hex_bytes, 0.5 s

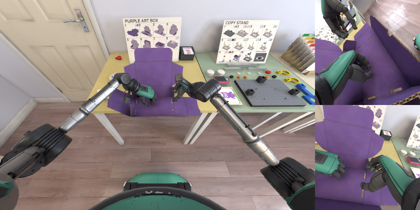R 89 417 384, -44 89 13, 19 -5 98, 50, tips 15 14 124, 21 80 125, 4 79 125, -12 80 122, -27 81 110. L -54 501 396, -2 99 11, -100 -1 -9, 12, tips 15 -33 124, 21 -59 124, 4 -62 125, -13 -62 122, -28 -64 109. Base. Head 0 45. Camera 1279, 0 79 61, 100 0 0

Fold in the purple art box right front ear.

68C5DC71591282D5917B0800800800800800800800800800800800800800800800800800800800800800CD08008008008097E580A800800800800800800800800800800800800800800
